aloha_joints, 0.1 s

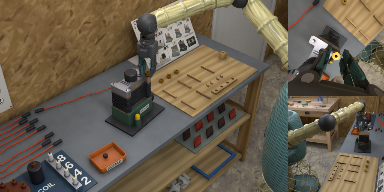R joints 122 26 70 92 -62 -85 -36, 757 -23 241, 0 -1 -100, -100 -10 0, 34. Torso joints 503. Camera 92 1217 1197, 38 -69 -62, -88 -48 -1
[2.135, 0.451, 1.217, 1.602, -1.074, -1.486, -0.629, 0.30, 0.503]

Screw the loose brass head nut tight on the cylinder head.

[2.088, 0.464, 1.282, 1.601, -1.116, -1.527, -1.071, 0.30, 0.503]
